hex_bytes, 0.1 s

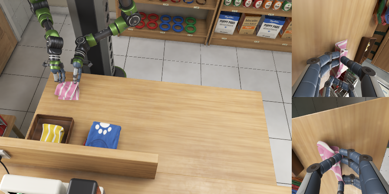R -468 1304 978, 9 97 -25, 14 23 96, 0, tips 0 -5 141, 12 6 144, -12 7 144. L -377 1294 969, -15 70 -70, 2 -71 -71, 0, tips 0 8 143, 12 -9 145, -12 -9 145. Base. Camera 1356, 3 83 56, 100 -4 0

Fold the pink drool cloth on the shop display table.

80582781A8157FB7FFFFF8008008008008008008008008008087D080A81880B807FF3800800800800800800800800800800800800
